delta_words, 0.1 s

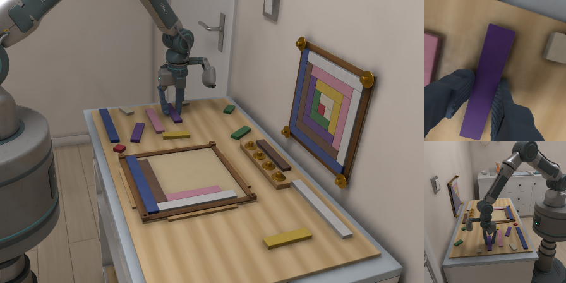R -83 622 1317, 0 100 0, 93 0 36, 26. Base. Camera 1446, 3 49 87, 100 -6 0

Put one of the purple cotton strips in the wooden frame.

R right 0 tipaway 0 close 5 B500500500
